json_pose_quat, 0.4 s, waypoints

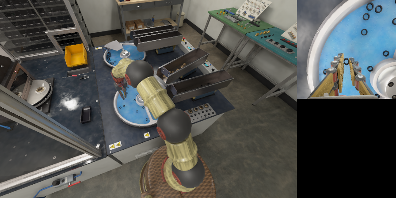R 709 166 63, 0 -1 -100, 21 -98 0, 13. Base. Camera 50 170 899, 54 -20 -82, -33 -94 0
{"arm": {"position": [0.709, 0.166, 0.063], "rotation": [0.003, 0.994, 0.107, -0.003], "gripper": 0.013}, "base": [0.000, 0.000, 0.000]}

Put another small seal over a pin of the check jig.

{"arm": {"position": [0.584, 0.068, 0.066], "rotation": [0.001, 0.992, 0.129, -0.004], "gripper": 0.012}}
